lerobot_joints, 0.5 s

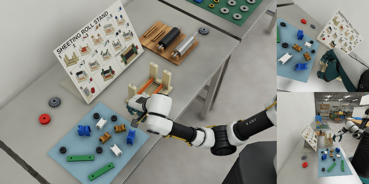R joints 27 3 103 -26 -101 36, 501 -329 132, -3 -4 -100, 66 -75 1, 37, tips 15 21 124, 21 73 125, 4 73 125, -12 74 121, -27 75 109. Torso joints 344. Base. Camera 518 323 1233, -2 -57 -82, -100 4 0
{"j1.pos": 26.7, "j2.pos": 3.1, "j3.pos": 103.0, "j4.pos": -26.3, "j5.pos": -100.9, "j6.pos": 36.0, "grip.pos": 39, "thumb_x.pos": 14.7, "thumb_y.pos": 20.9, "thumb_z.pos": 124.2, "index_x.pos": 21.1, "index_y.pos": 72.7, "index_z.pos": 125.4, "middle_x.pos": 4.0, "middle_y.pos": 73.0, "middle_z.pos": 124.9, "ring_x.pos": -12.3, "ring_y.pos": 73.5, "ring_z.pos": 121.4, "little_x.pos": -27.4, "little_y.pos": 75.5, "little_z.pos": 109.3, "t1.pos": 343.6, "forward.pos": 0.0, "left.pos": 0.0, "turn_left.pos": 0.0}

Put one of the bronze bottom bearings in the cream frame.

{"j1.pos": 40.3, "j2.pos": 0.1, "j3.pos": 72.6, "j4.pos": -37.0, "j5.pos": -99.0, "j6.pos": 58.6, "grip.pos": 38, "thumb_x.pos": 14.8, "thumb_y.pos": 21.3, "thumb_z.pos": 124.1, "index_x.pos": 21.0, "index_y.pos": 72.6, "index_z.pos": 125.4, "middle_x.pos": 4.0, "middle_y.pos": 73.0, "middle_z.pos": 124.9, "ring_x.pos": -12.3, "ring_y.pos": 73.3, "ring_z.pos": 121.4, "little_x.pos": -27.4, "little_y.pos": 74.9, "little_z.pos": 109.2, "t1.pos": 343.6, "forward.pos": -0.1, "left.pos": 0.1, "turn_left.pos": 0.0}
